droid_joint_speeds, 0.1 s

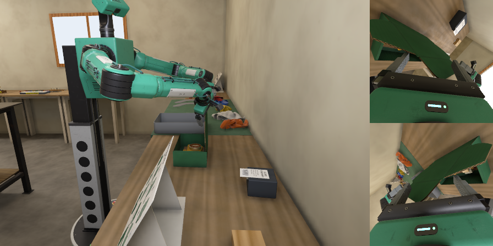R joints 73 59 -86 106 111 -46 61, 578 -185 274, 12 70 -70, -45 -59 -67, 110. L joints 70 40 -81 101 99 -50 74, 591 35 276, 4 -71 -70, 39 -64 67, 110. Torso joints 762. Base. Camera 553 -1357 569, -7 96 -28, 100 6 -2

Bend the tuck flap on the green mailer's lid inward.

[-0.01, -0.01, 0.00, -0.03, 0.01, 0.00, -0.02, 0.00, -0.04, 0.00, 0.01, -0.01, 0.04, 0.02, -0.03, 0.00, 0.002, 0.000, 0.000, 0.00]
